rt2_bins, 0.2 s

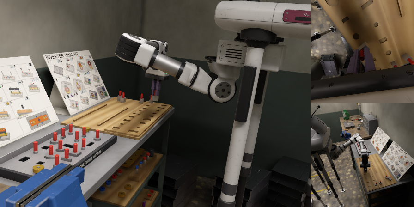R 602 -211 976, 1 -1 -100, 99 -12 1, 11. Camera -30 1107 1294, 42 -87 -25, -89 -45 9

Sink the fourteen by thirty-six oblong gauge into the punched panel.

0 126 167 128 129 128 152 254
